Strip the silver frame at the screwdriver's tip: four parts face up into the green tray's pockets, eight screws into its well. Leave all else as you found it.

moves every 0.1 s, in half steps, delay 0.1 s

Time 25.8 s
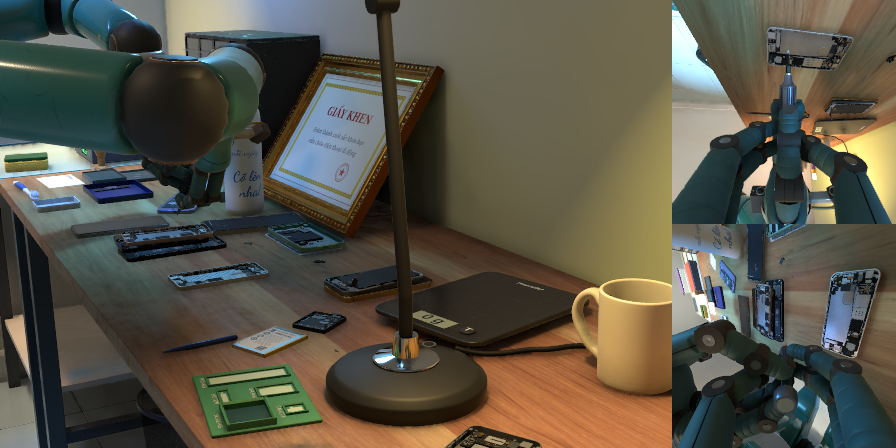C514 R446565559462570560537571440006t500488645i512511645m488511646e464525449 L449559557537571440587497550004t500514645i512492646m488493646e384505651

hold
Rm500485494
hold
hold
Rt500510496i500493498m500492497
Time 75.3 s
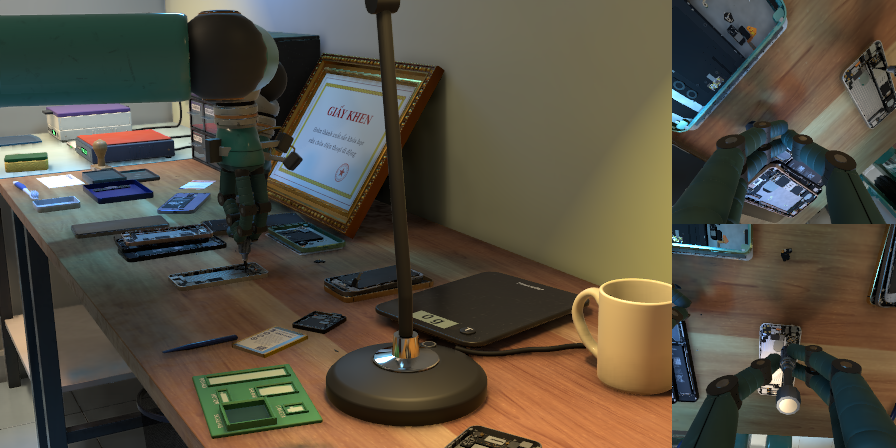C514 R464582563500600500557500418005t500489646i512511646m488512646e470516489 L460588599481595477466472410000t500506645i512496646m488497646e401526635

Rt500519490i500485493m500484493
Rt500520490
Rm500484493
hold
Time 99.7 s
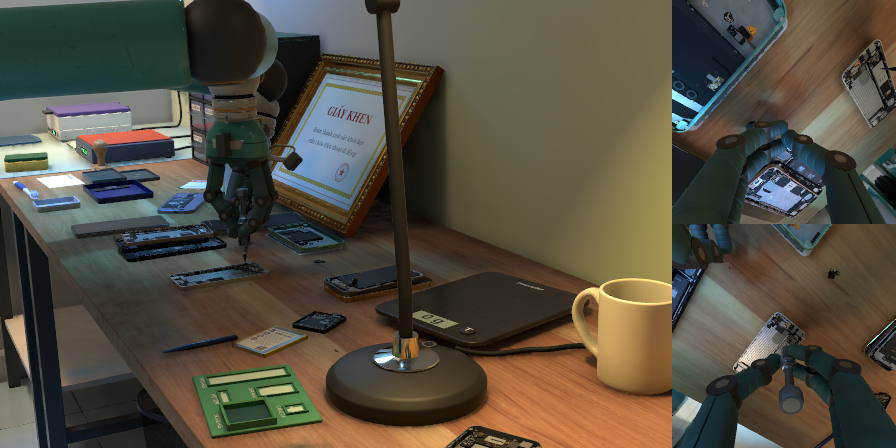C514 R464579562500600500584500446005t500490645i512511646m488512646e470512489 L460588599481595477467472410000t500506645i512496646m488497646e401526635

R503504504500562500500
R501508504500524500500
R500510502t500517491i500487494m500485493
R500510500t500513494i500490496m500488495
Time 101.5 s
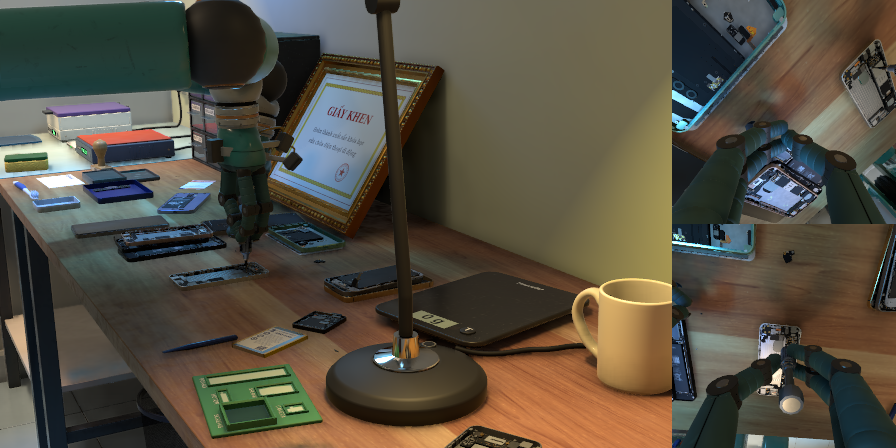C514 R464582563500600500559500419004t500490645i512511646m488512646e470513490 L460588599481595477466472410000t500506645i512496646m488497646e401526635

hold
hold
hold
R500500498
R500498498
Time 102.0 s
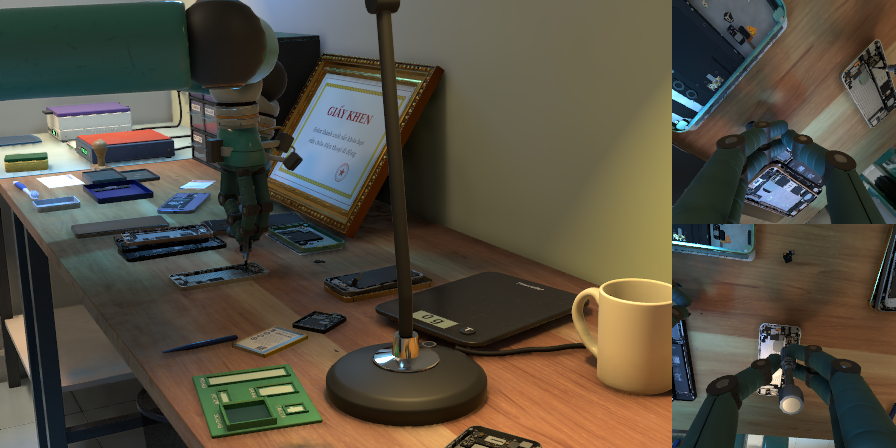C514 R464582563500600500559500419004t500490645i512511646m488512646e470513490 L460588599481595477466472410000t500506645i512496646m488497646e401526635

R500498500t500517492i500487494m500485494
Rt500513494i500490496m500488496
R500500500m500488495
R500502500
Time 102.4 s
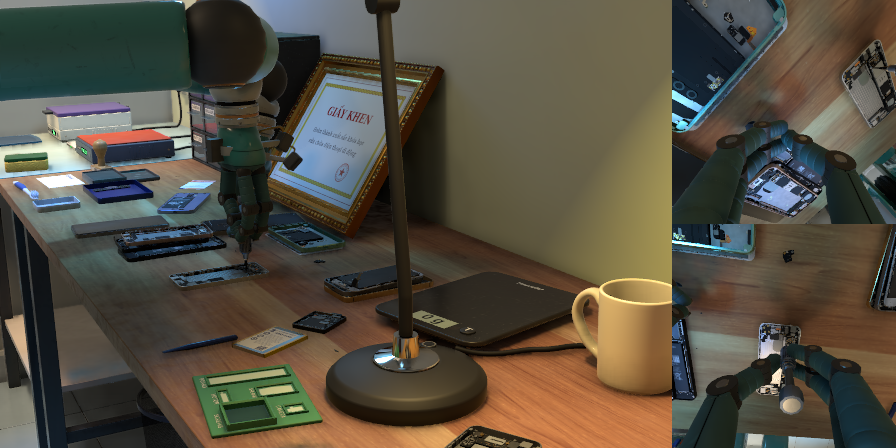C514 R464582563500600500559500419005t500490645i512511646m488512646e470513489 L460588599481595477466472410000t500506645i512496646m488497646e401526635

R500504500
R500504500
Rt500515493i500489495
Rt500517492i500487494m500486494
Rt500519490i500486493m500485493
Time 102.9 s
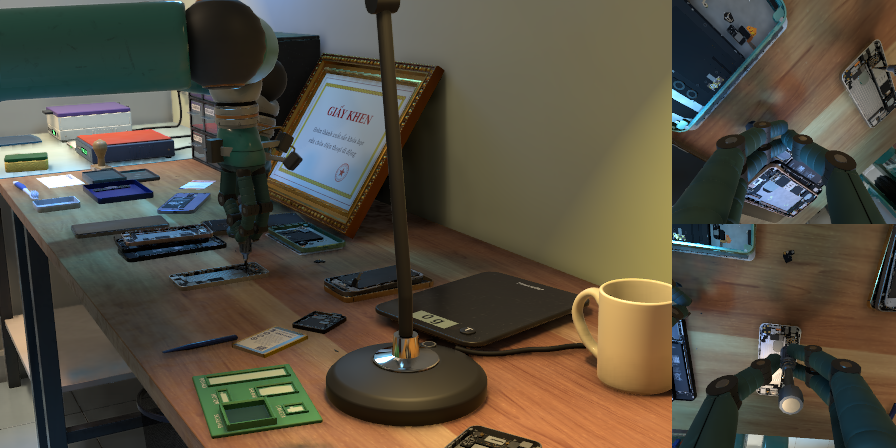C514 R464582563500600500559500419005t500490645i512511646m488512646e470513489 L460588599481595477466472410000t500506645i512496646m488497646e401526635

Rt500520490i500485494m500484493
R500504500
hold
hold
hold
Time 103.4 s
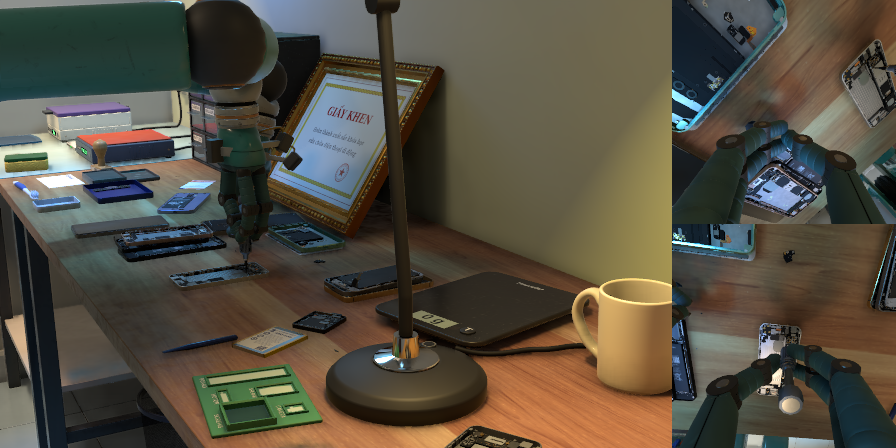C514 R464582563500600500559500419004t500490645i512511646m488511646e470513490 L460588599481595477466472410000t500506645i512496646m488497646e401526635

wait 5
R498504498500472500500
R498504498500440500500
R497504496500416500500
R497504496498402500500e500500500
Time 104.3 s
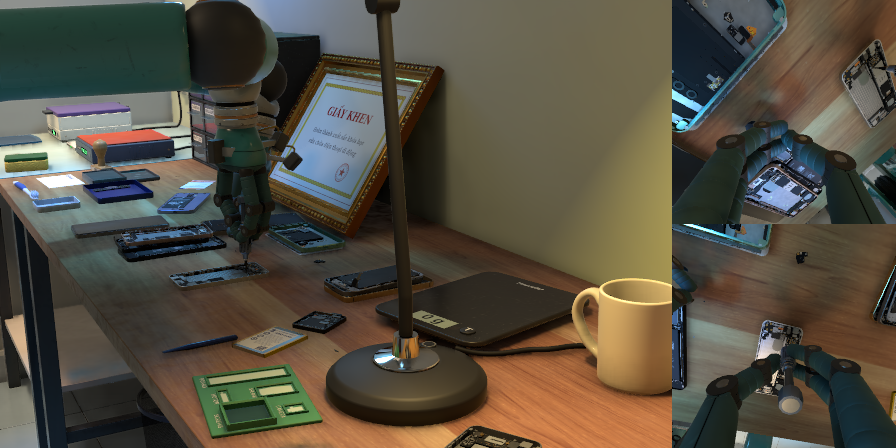C514 R464582563500600500574500433004t500490645i512511646m488511646e470514489 L460588599481595477466472410000t500506645i512496646m488497646e401526635

R497504496498396500500
R497504496500396502500
R499504494500396502500e501500494
R499506494498396500500
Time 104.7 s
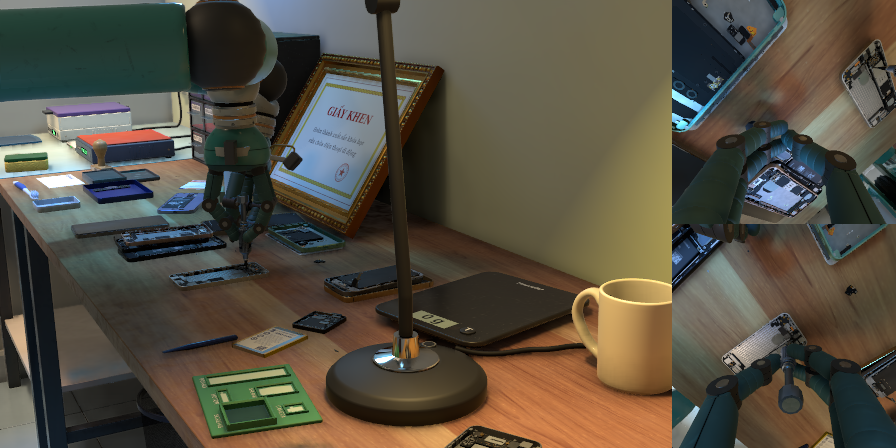C514 R464582562500600500600500509004t500490645i512511646m488511646e470514488 L460588599481595477466472410000t500506645i512496646m488497646e401526635

R499506496498394500500
R499504496498402500500
R499504496500438500500e500498498
R500506498500476500500
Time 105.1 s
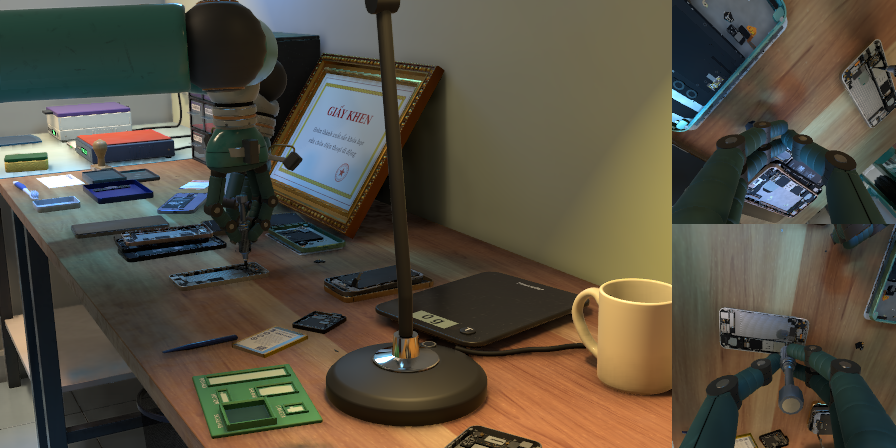C514 R464582562501600500570500571004t500490645i512511646m488511646e470514488 L460588599481595477467472410000t500506645i512496646m488497646e400526635

hold
hold
hold
hold
hold
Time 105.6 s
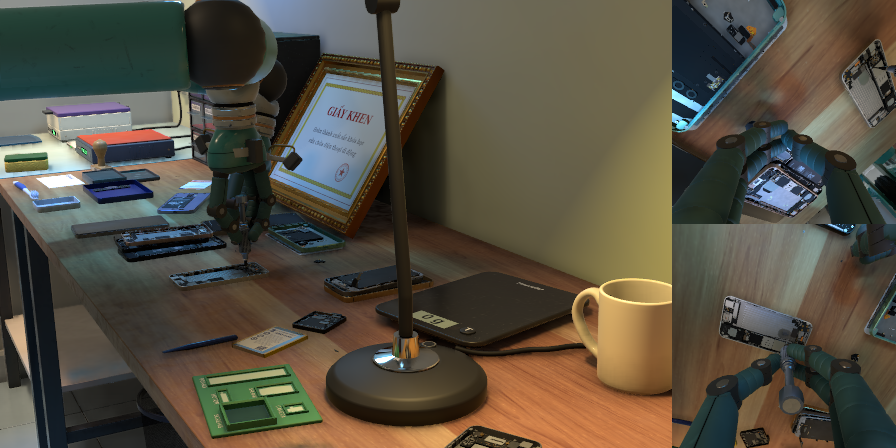C514 R464582562501600500567499575004t500490645i512511646m488511646e470513488 L460588599481595477466472410000t500506645i512496646m488497646e401526635

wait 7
R500504498498470502500
R500504498498438502500
R502504498498414500500
R502504498500402500500e500498500
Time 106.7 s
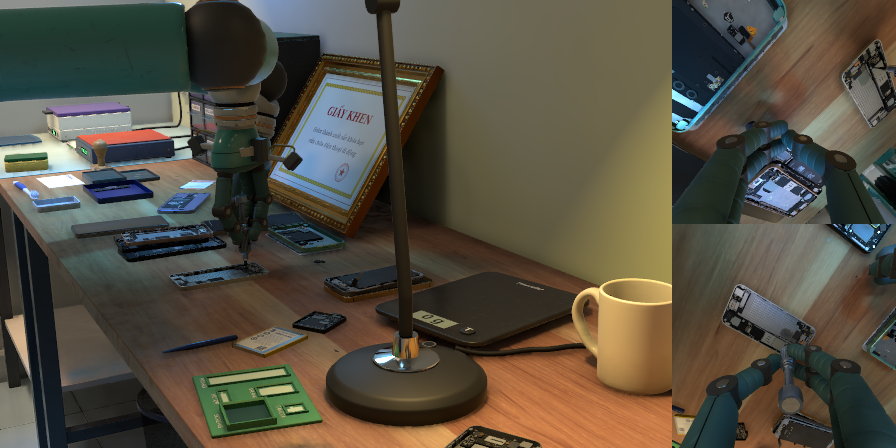C514 R464582561500600500534500594004t500490645i512511646m488511646e470514488 L460588599481595477466472410000t500506645i512496646m488497646e401526635

R502504498500396500500
R504504497498394500500
R504504497498394500500
R502504500498394500500e500500502
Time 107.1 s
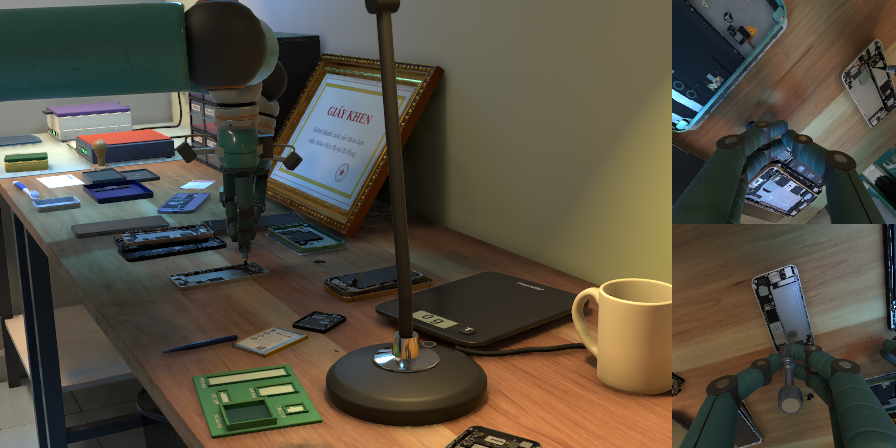C514 R465582561500600500460500592004t500490645i512511646m488511646e470514487 L460588599481595477466472410000t500506645i512496646m488497646e401526635

R502504500498396500500
R502504502498402500500
R502504502500436500500
R500504500
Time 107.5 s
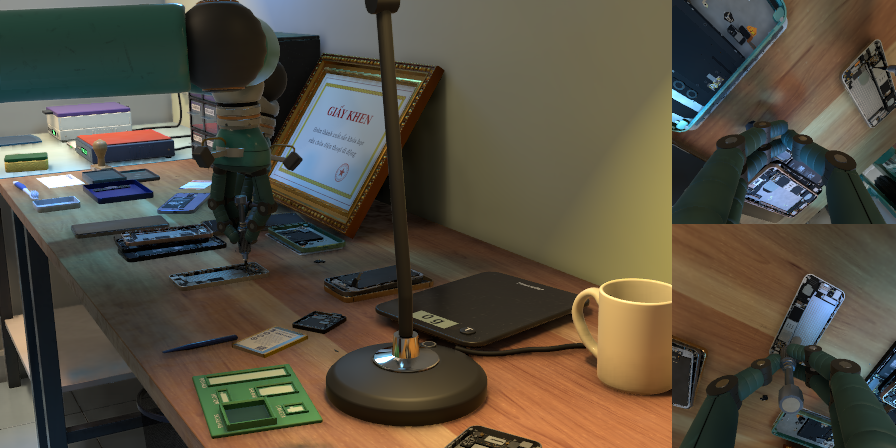C514 R465582561501600500414500552004t500490645i512511646m488511646e470514488 L460588599481595477467472410000t500506645i512496646m488497646e401526635

hold
hold
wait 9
R500504500498470500500e500496500
R500504500498438500500
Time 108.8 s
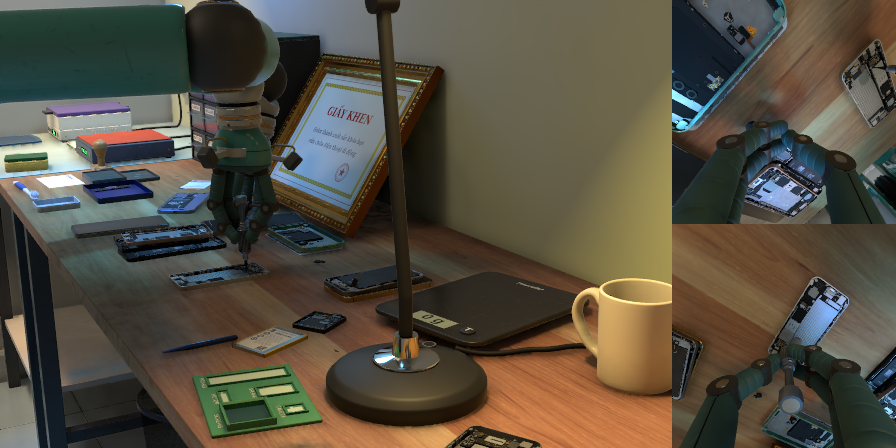C514 R465582561501600500411500546004t500490645i512511646m488511646e470514488 L460588599481595477466472410000t500506645i512496646m488497646e401526635

R500504502498416500500
R500504502498404502500
R500504502500398502500e499498506
R501504504500396500500
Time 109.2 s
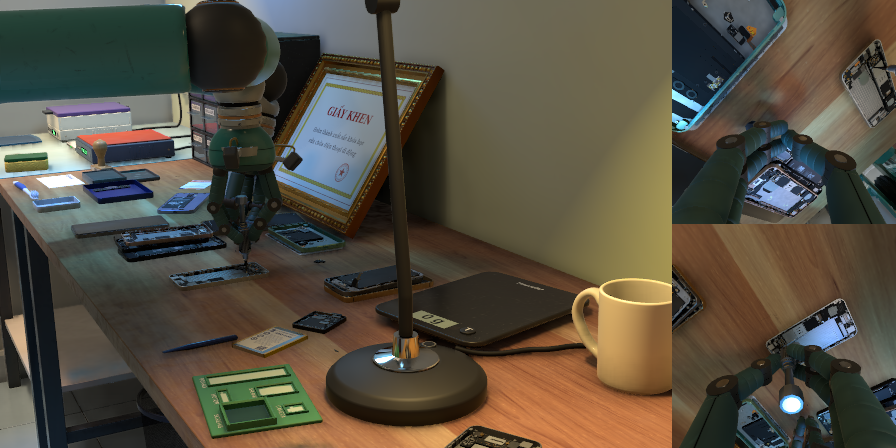C514 R466582562500600500401500485004t500490645i512511646m488511646e470514488 L460588599481595477466472410000t500506645i512496646m488497646e401526635

R499504504500396500500
R498504502498396500500
R498504502498396500500e500500502
R498504502500404500500
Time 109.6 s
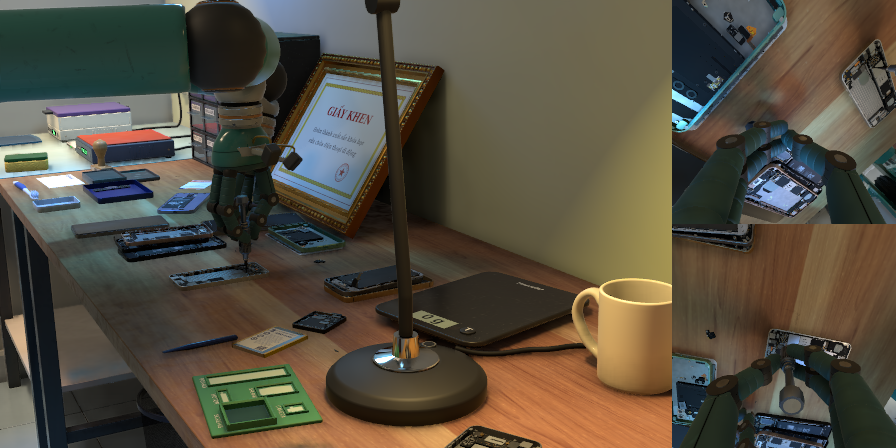C514 R465582563500600500432500427004t500490645i512511646m488511646e470514489 L460588599481595477466472410000t500506645i512496646m488497646e401526635

R498504500500440500500
R498504498500476500500
hold
hold
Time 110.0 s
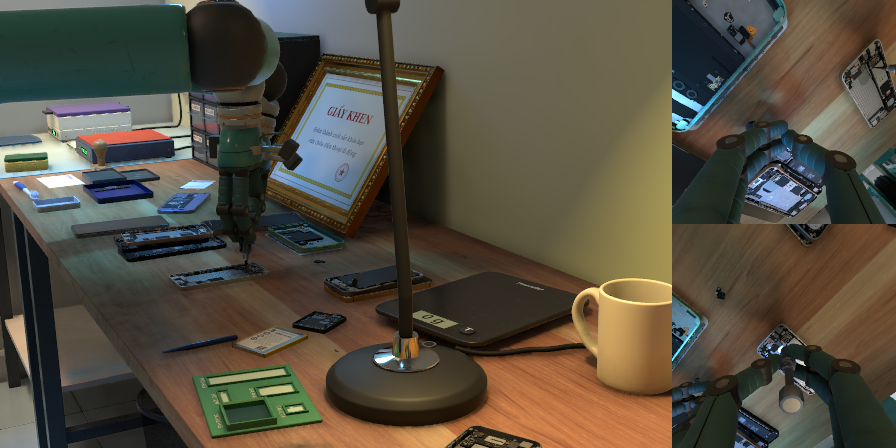C514 R465582563500600500471500404004t500490645i512511646m488511646e470514489 L460588599481595477467472410000t500506645i512496646m488497646e401526635

hold
Ri500485493
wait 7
R500500500
R500496500
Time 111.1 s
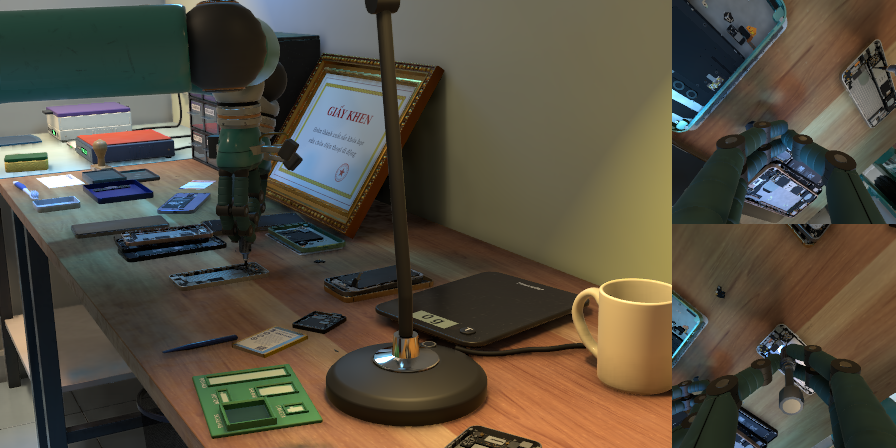C514 R465582563500600500472500404004t500490645i512511646m488511646e470514489 L460588599481595477466472410000t500506645i512496646m488497646e401526635

R500488500t500517492i500487494m500486494
R500482500500508500500t500513494i500490496m500489496
R502488498500542500500
R502496498500580500500e500492498
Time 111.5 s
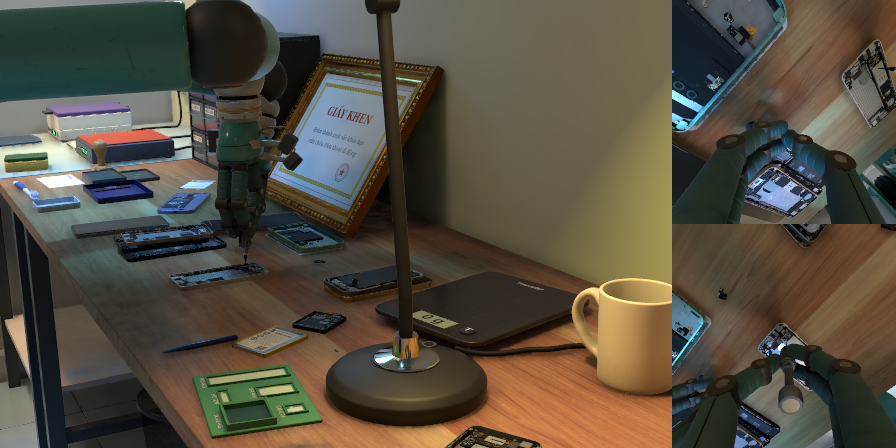C514 R465579563500600500460500408005t500490645i512511646m488512646e470513489 L460588599481595477466472410000t500506645i512496646m488497646e401526635

R502500498500600500500i500489495
R502498498500602500500t500516492i500488494m500487494
R501500496500602500500t500518491i500486493m500485493
R501500496500604500500t500520490i500485493m500484493e500492498
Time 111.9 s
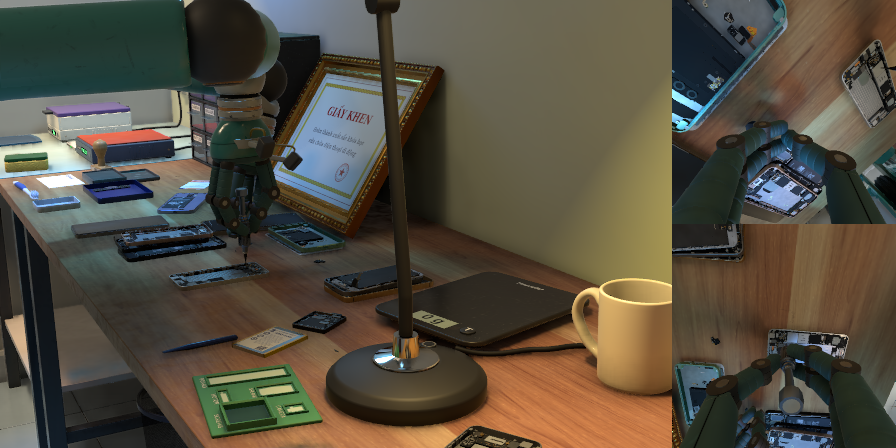C514 R466579562500600500413500451005t500490645i512511646m488512646e470512488 L460588599481595477467472410000t500506645i512496646m488497646e401526635

R499500496500604500500
R498500498500602500500
R498502498500602500500m500484493
R498500498500604500500
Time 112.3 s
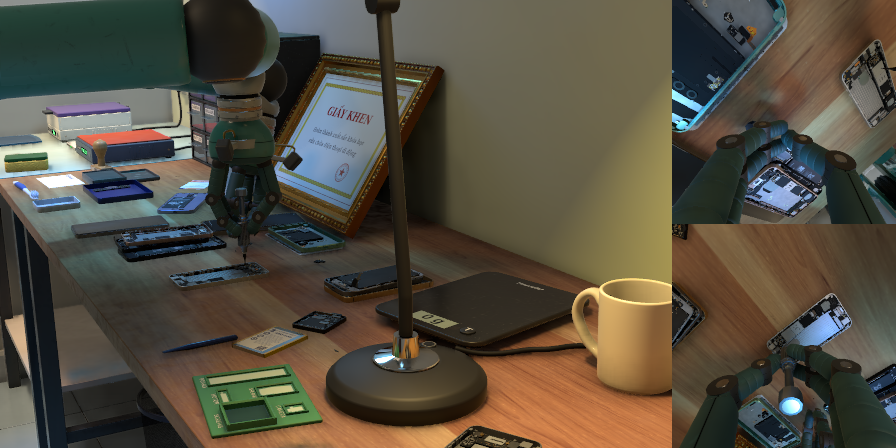C514 R465579562500600500403500524004t500490645i512511646m488512646e470512488 L460588599481595477466472410000t500506645i512496646m488497646e401526635

R497498496500604500500e500492498
R497500496500602500500
R498500498502602500500
R496500501502604500500
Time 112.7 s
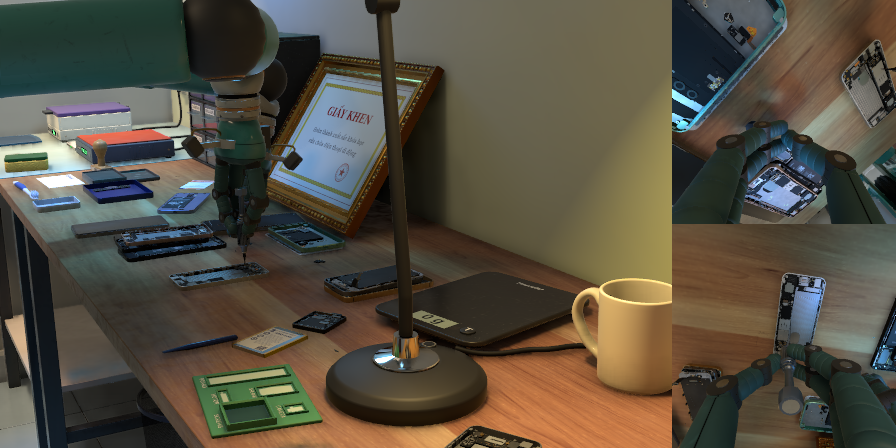C514 R465579561500600500446500584004t500490645i512511646m488512646e470511487 L460588599481595477466472410000t500506645i512496646m488497646e401526635

R496498501500604500500e500494500
R496500501500596500500
R498500500500560500500
R500500500500524500500
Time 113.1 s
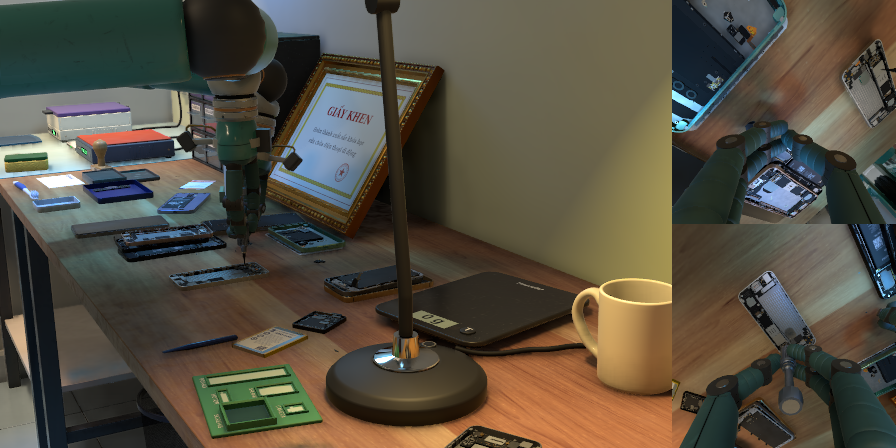C514 R464579561500600500517500599004t500490645i512511646m488512646e470511487 L460588599481595477467472410000t500506645i512496646m488497646e401526635

Rt500517492i500487495m500486494
Rt500513494i500490496m500489495
hold
hold
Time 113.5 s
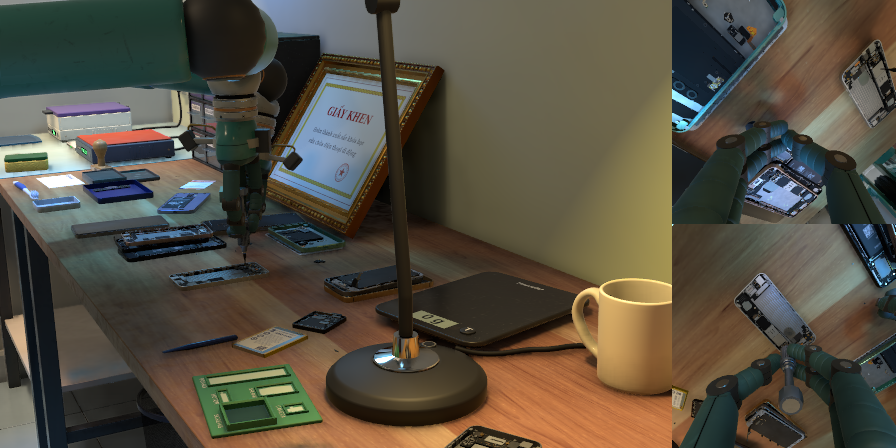C514 R464579561500600500519500598005t500490645i512511646m488512646e470511487 L460588599481595477467472410000t500506645i512496646m488497646e401526635

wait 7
R500500500500542500500
R498500502500586500500
R498500502500604500500t500515493i500489495m500488495e499492506
R499500504500606500500t500517492i500487495m500486494
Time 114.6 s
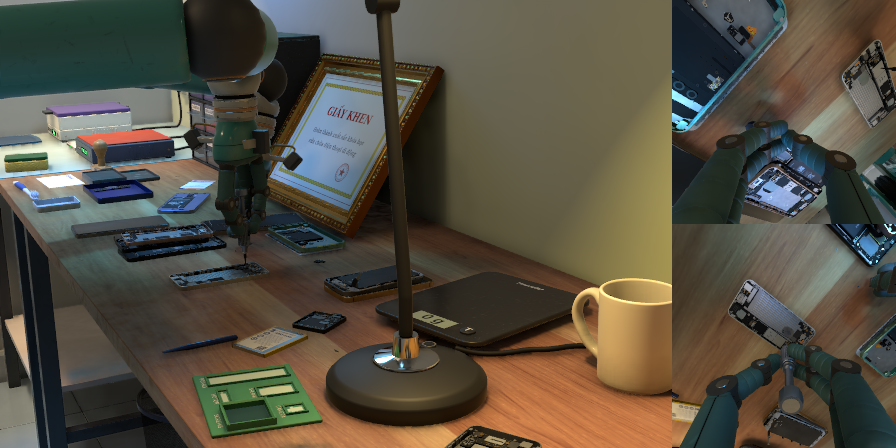C514 R464579561500600500555500583005t500490645i512511646m488512646e470511488 L460588599481595477467472410000t500506645i512496646m488497646e401526635

R499498504500606500500t500519490i500486493m500484493
R499500504500604500500t500520490i500485493
R500500502502604500500
R500500502502606500500e500496500
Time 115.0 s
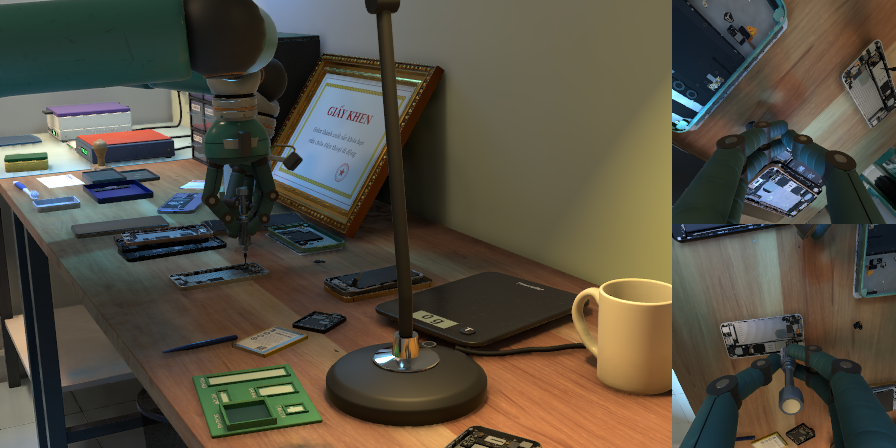C514 R464579562500600500598500521004t500490645i512511646m488512646e470511489 L460588599481595477466472410000t500506645i512496646m488497646e401526635

R500500502500606500500
R503500504500604500500
R503498504500604500500e499494504
R502500502500598500500
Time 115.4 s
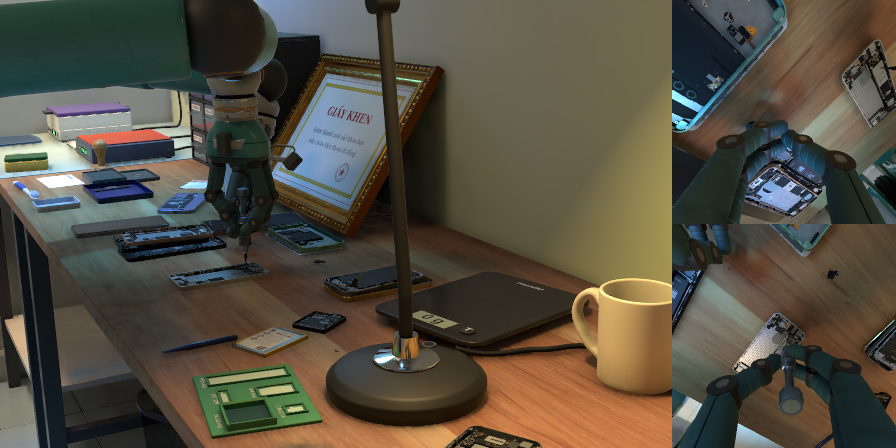C514 R464580563500600500584500446004t500490645i512511646m488512646e470510489 L460588599481595477467472410000t500506645i512496646m488497646e401526635

R500504502500562500500
R500512500500524500500
R500510500t500517492i500487495m500485494
R500510500t500513494i500490496m500488495
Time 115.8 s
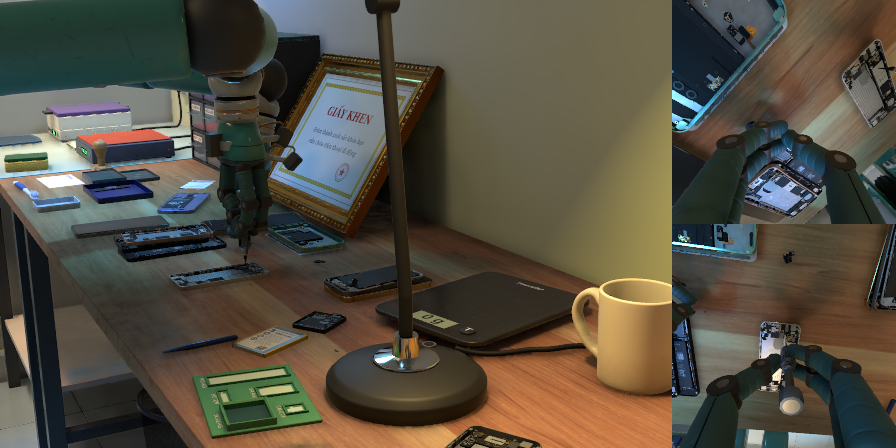C514 R464581563500600500558500419004t500490645i512511646m488512646e470510489 L460588599481595477466472410000t500506645i512496646m488497646e401526635

R500508500
hold
R500504500
hold
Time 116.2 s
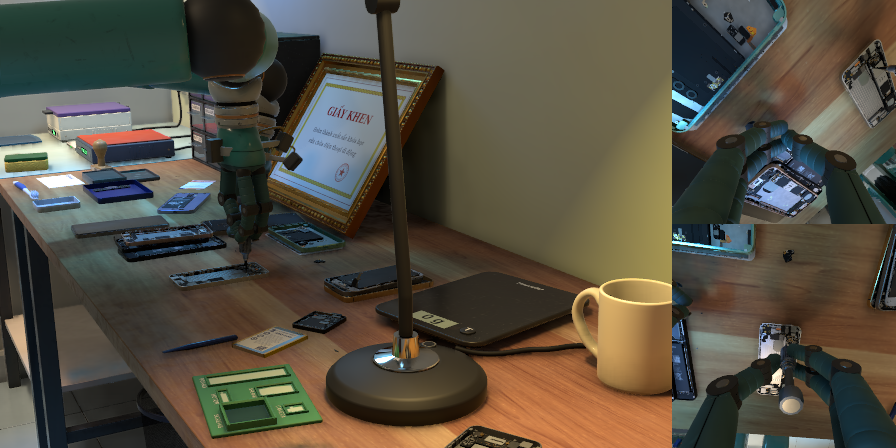C514 R464582563500600500559500419005t500490645i512511646m488512646e470511490 L460588599481595477466472410000t500506645i512496646m488497646e401526635

Rt500515493i500489495
Rt500517492i500487495m500486494
Rt500519491i500486494m500484493
Rt500520490i500485494
hold
Rt500519490
hold
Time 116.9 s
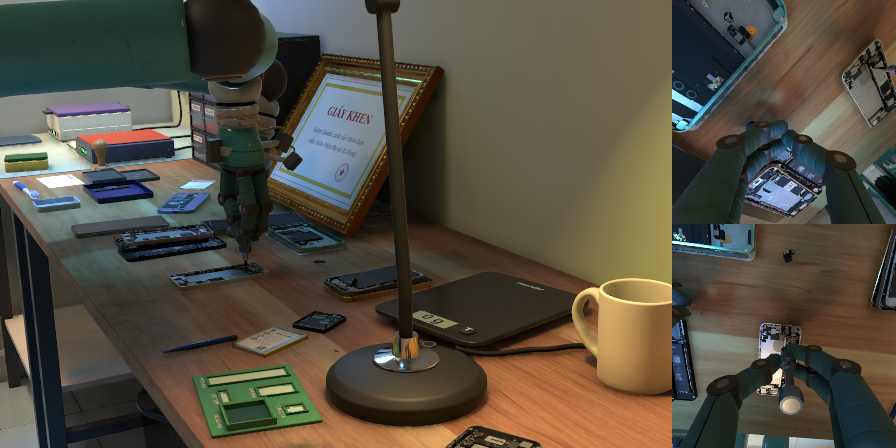C514 R464582563500600500559500419004t500490645i512511646m488512646e470511490 L460588599481595477466472410000t500506645i512496646m488497646e401526635

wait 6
R500504498500470500500
R498504498500436500500
R497504496498412500500e500498500
R497504496498398500500
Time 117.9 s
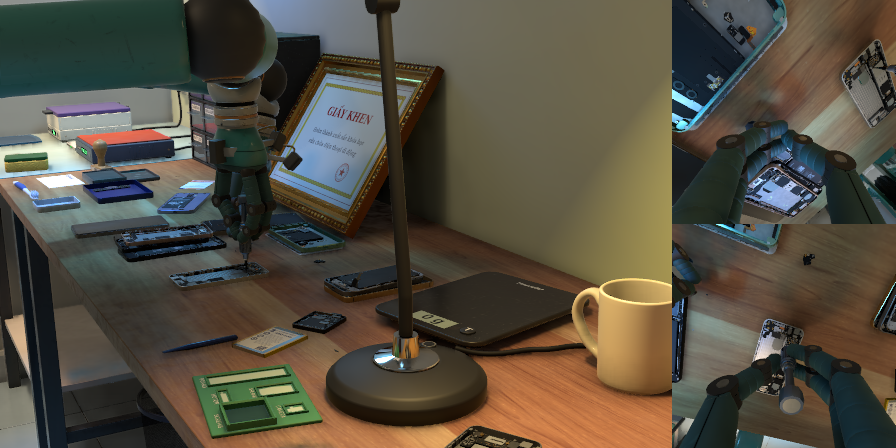C514 R464582563500600500585500447004t500490645i512511646m488512646e470511490 L460588599481595477466472410000t500506645i512496646m488497646e401526635

R497504496500390500500
R497504494500390500500e501502494
R499504494498390500500
R499504496498390500500
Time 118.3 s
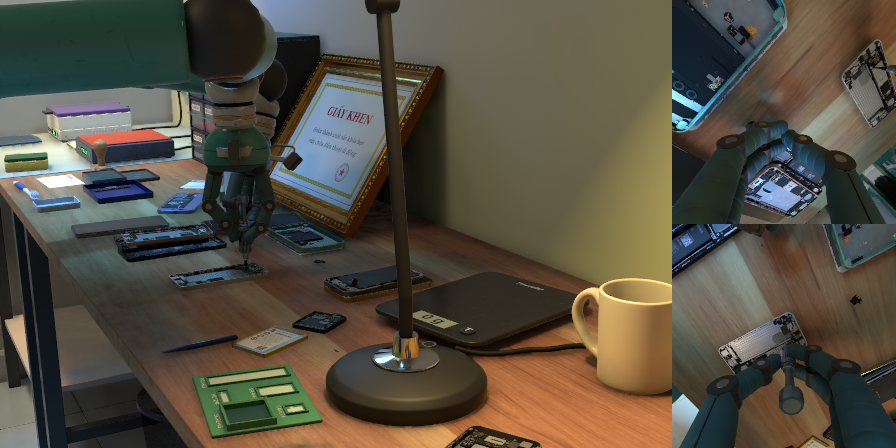C514 R464582562501600500597499524004t500490645i512511646m488512646e470511489 L460588599481595477467472410000t500506645i512496646m488497646e401526635

R499504496498390502500e501504494
R501504494498388502500
R501504496500388500500e500498498
R502504498500390500500
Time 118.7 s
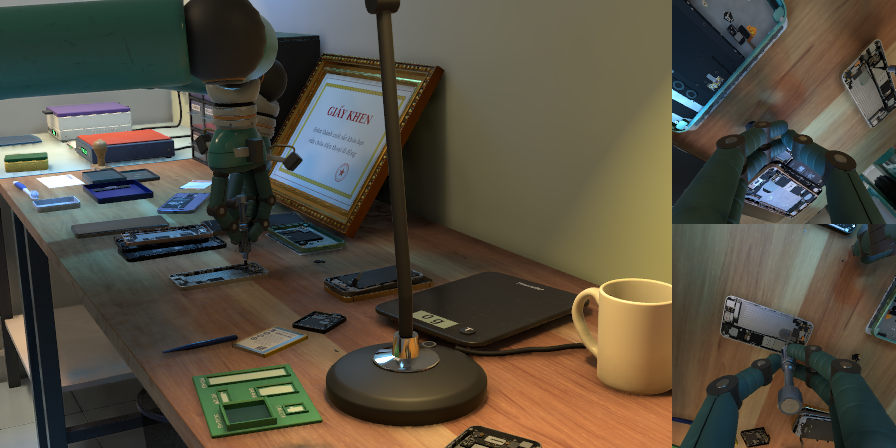C514 R464582561500600500550500587004t500490645i512511646m488512646e470511488 L460588599481595477467472410000t500506645i512496646m488497646e401526635

R502504498498390500500
R504504497498398500500
R502504500500434500500
hold
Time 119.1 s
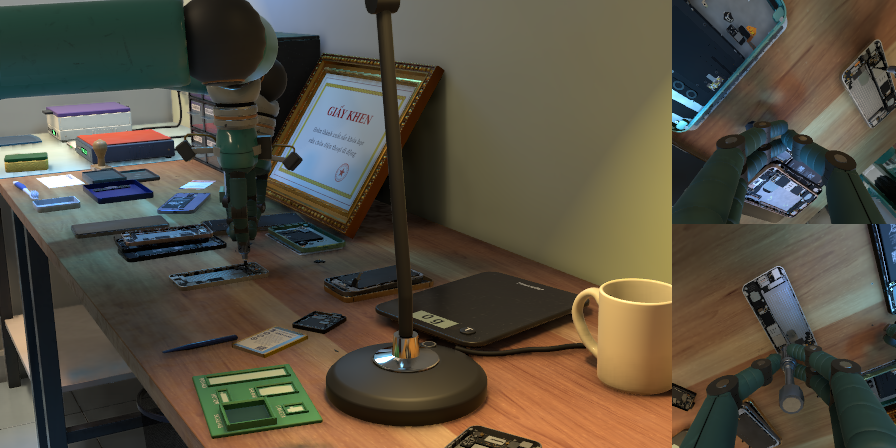C514 R464582561500600500488500599004t500490645i512511646m488512646e470512488 L460588599481595477466472410000t500506645i512496646m488497646e401526635

hold
hold
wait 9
R502504498498468500500e500496502
R504504497498436500500
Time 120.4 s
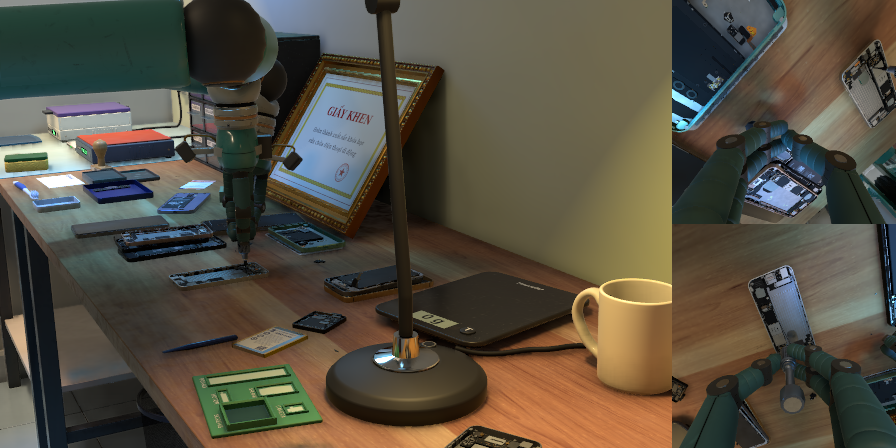C514 R464582561500600500483500599004t500490645i512511646m488512646e470512487 L460588599481595477466472410000t500506645i512496646m488497646e401526635

R504504499498412500500
R504504499500398500500e500502500
R502504502500390500500
R502504502498390500500
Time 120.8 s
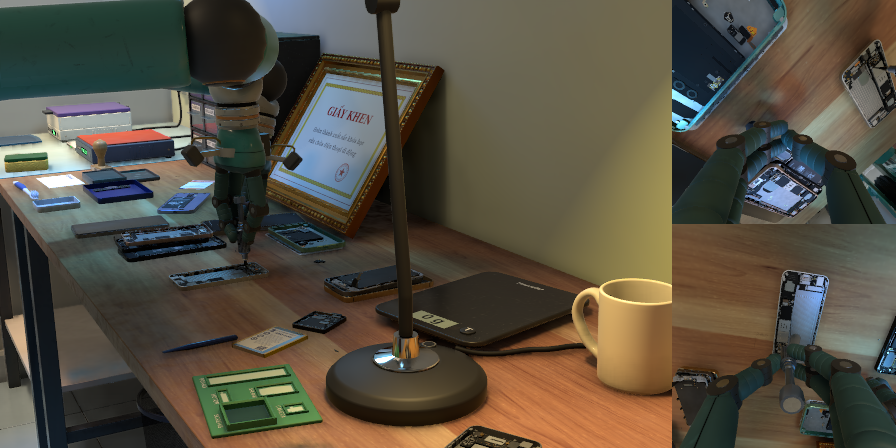C514 R465582561501600500424500565004t500490645i512511646m488512646e470512487 L460588599481595477467472410000t500506645i512496646m488497646e401526635

R502504502498390500500e499502508
R502504502498390500500
R503504504498390500500
R501504504498390500500e499502506
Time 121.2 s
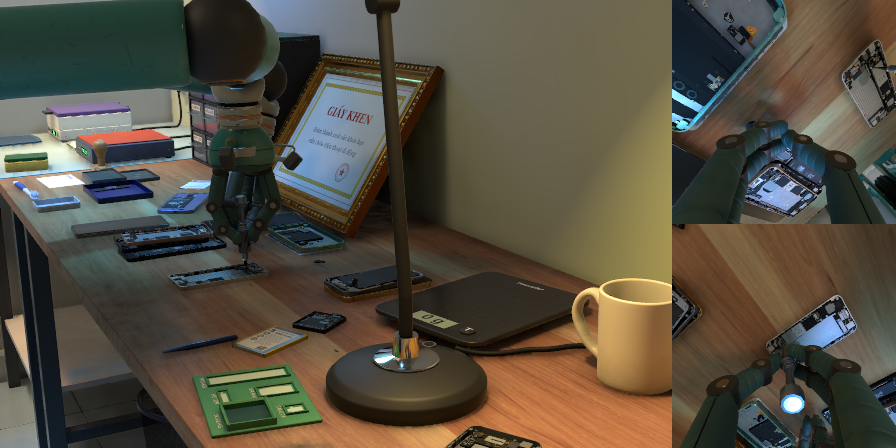C514 R465582562500600500400500491004t500490645i512511646m488512646e470513488 L460588599481595477466472410000t500506645i512496646m488497646e401526635

R498504502500390500500
R498504502500388500500
R498504502498390500500e500500502
R498504502498398500500
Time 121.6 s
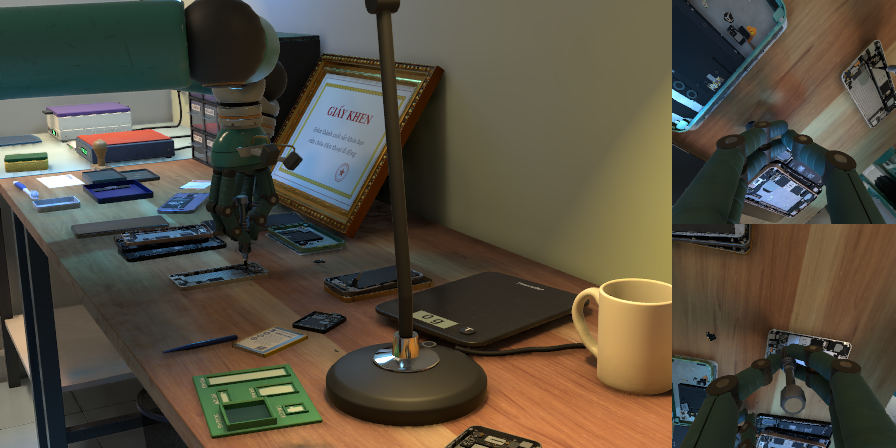C514 R465582562500600500438500421004t500490645i512511646m488512646e470513489 L460588599481595477466472410000t500506645i512496646m488497646e401526635

R498504500500434500500
R500504500
R502504500500496500500
hold
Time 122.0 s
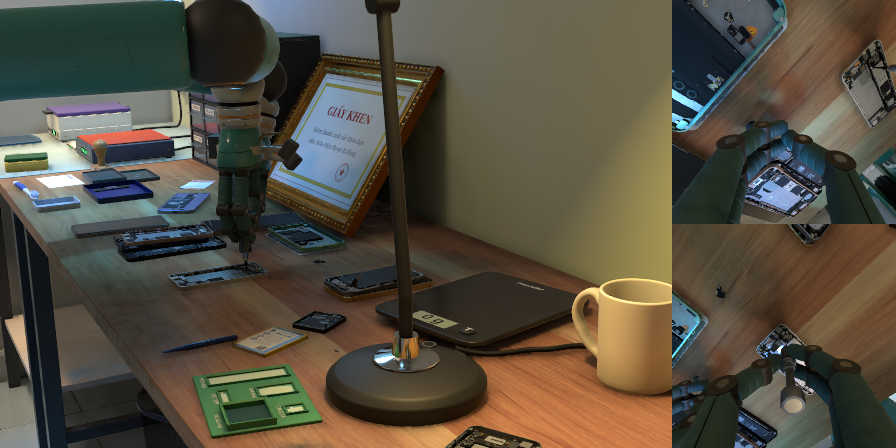C514 R465582563500600500473500404004t500490645i512511646m488512646e470513489 L460588599481595477466472410000t500506645i512496646m488497646e401526635

hold
hold
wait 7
R500500498
R500496498
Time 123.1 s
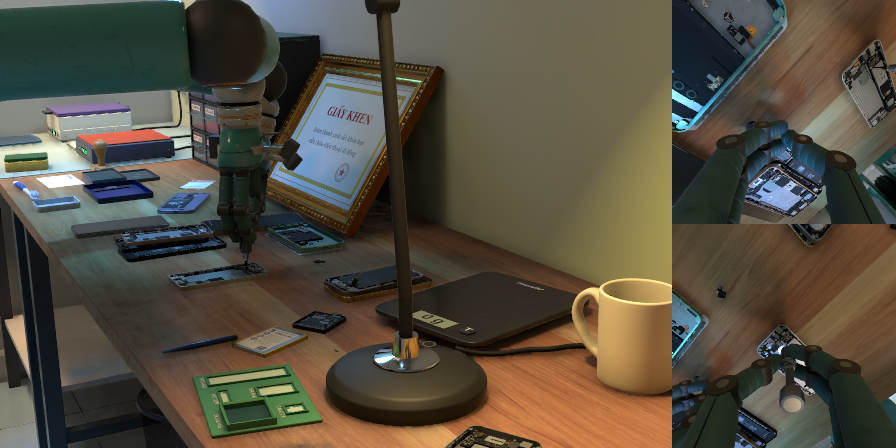C514 R465582563500600500473500404004t500490645i512511646m488512646e470513489 L460588599481595477466472410000t500506645i512496646m488497646e401526635

R500490500
R500484500500508500500t500513494i500489495m500488495
R500486500500542500500
R502494500500580500500e500492498
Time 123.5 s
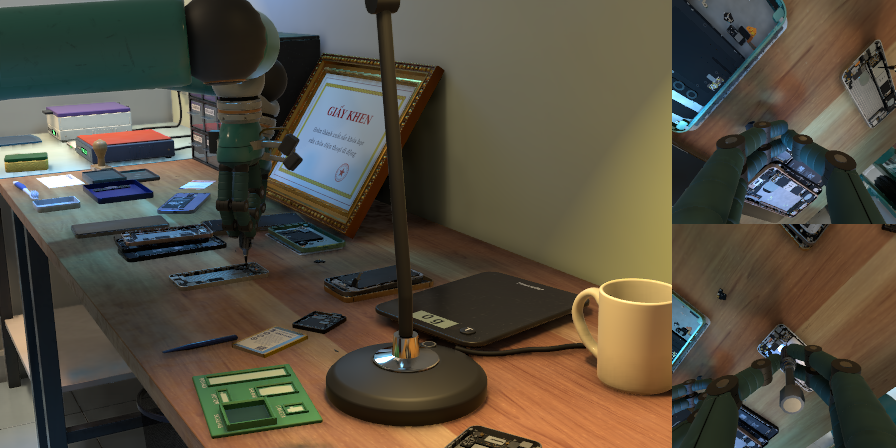C514 R465580563500600500461500408005t500490645i512511646m488512646e470512489 L460588599481595477466472410000t500506645i512496646m488497646e401526635

R502500498500600500500
R502500498500604500500t500516493i500488495m500487495
R501500496500602500500t500518491i500486494m500485494e500496498
R501500496500602500500t500520490i500485493m500484493
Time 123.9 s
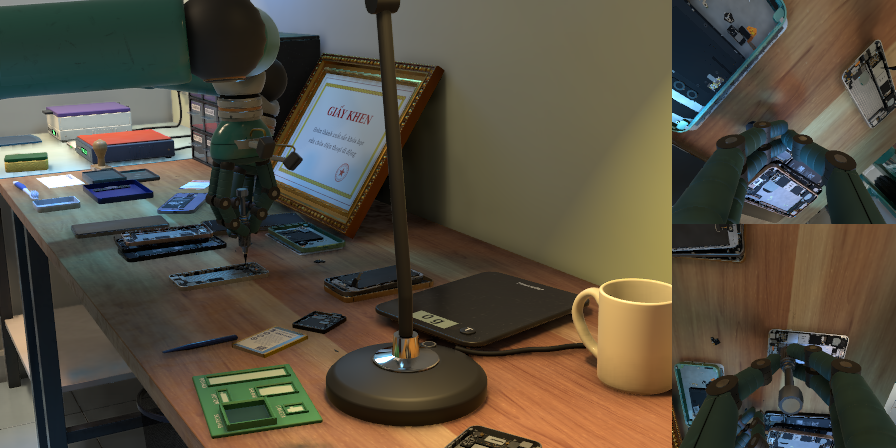C514 R466579562500600500413500451005t500490646i512511646m488512646e470511488 L460588599481595477467472410000t500506645i512496646m488497646e401526635

R499500496500604500500
R497502496500604500500e500494500
R498500498502602500500t500519490
R498498498500602500500
